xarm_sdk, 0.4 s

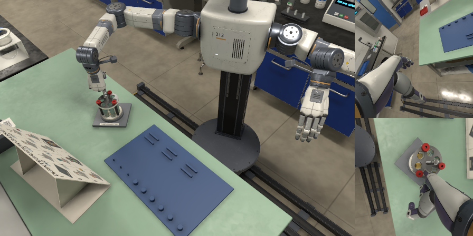R 344 -538 113, -65 -27 -71, 65 28 -70, 60, tips 15 17 107, 27 143 97, 5 41 64, -10 38 59, -21 38 54. L 448 330 258, 0 0 -100, -100 0 0, 96, tips 15 12 123, 21 -105 124, 4 -107 125, -13 -106 122, -28 -105 102. Base. Camera 1176 218 1008, -61 -29 -74, -37 93 -6
right.set_servo_cartesian([344.4, -537.6, 113.1, -135.3, 0.0, 112.8])
right.set_gripper_position(534)
right.move_thumb(15.5, 16.5, 106.8)
right.move_index(26.7, 143.1, 97.3)
right.move_middle(5.2, 40.6, 64.2)
right.move_ring(-9.8, 37.6, 59.1)
right.move_little(-21.1, 37.7, 54.3)
left.set_servo_cartesian([447.7, 329.9, 257.6, 180.0, 0.1, -90.0])
left.set_gripper_position(850)
left.move_thumb(14.8, 12.2, 123.0)
left.move_index(20.8, -105.3, 123.7)
left.move_middle(3.6, -106.6, 125.1)
left.move_ring(-12.9, -106.4, 121.5)
left.move_little(-27.7, -104.7, 102.0)
base.move(0.0, 0.0, 0.0)

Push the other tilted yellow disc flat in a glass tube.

right.set_servo_cartesian([344.8, -537.4, 105.8, -135.4, 0.0, 112.8])
right.set_gripper_position(541)
right.move_thumb(15.4, 16.4, 106.8)
right.move_index(26.7, 145.0, 95.3)
right.move_middle(5.2, 40.7, 64.5)
right.move_ring(-10.2, 37.7, 59.3)
right.move_little(-20.5, 37.7, 54.4)
left.move_thumb(14.8, 12.2, 123.3)
left.move_middle(3.7, -107.2, 125.1)
left.move_ring(-12.9, -105.9, 121.4)
left.move_little(-27.7, -104.9, 102.1)
